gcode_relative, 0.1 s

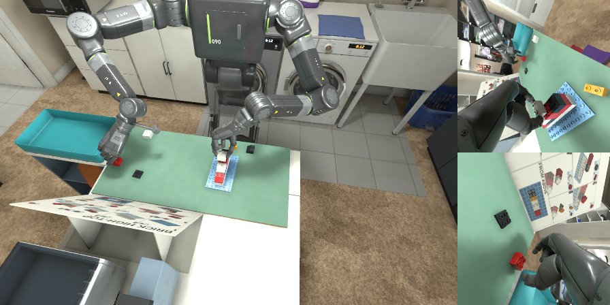R 520 -368 64, 0 -59 -81, 100 0 0, 31, tips 15 15 125, 15 78 125, 7 43 74, -10 41 66, -21 39 59. L 470 52 107, 49 -2 -87, 3 100 0, 15, tips 15 -26 124, 15 -67 125, 7 -45 63, -10 -43 56, -22 -41 51. Base. Camera 930 170 781, -57 -11 -81, -18 98 -1

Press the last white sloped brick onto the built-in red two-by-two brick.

T1 G91 G1 X-0.2 Y-0.2 Z-6.6 A0.0 B0.0 C0.0 S22.1
T2 G91 G1 X-0.5 Y1.0 Z-2.2 A0.3 B0.0 C0.0 S0.4
